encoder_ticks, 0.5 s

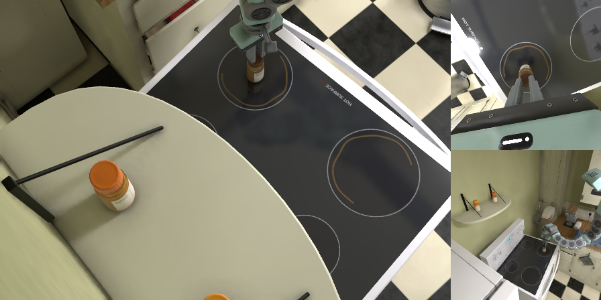R joints 25 7 -30 24 -61 -38 67, 591 -25 1037, 0 0 -100, 99 -11 0, 16. Torso joints 529. Base. Camera 1080 513 2479, -18 -26 -95, -76 64 -3
2332,2130,1710,2318,1356,1616,2808,16,529,0,0,2048

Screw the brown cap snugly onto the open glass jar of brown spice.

2349,2122,1710,2311,1362,1627,2982,16,529,0,0,2048
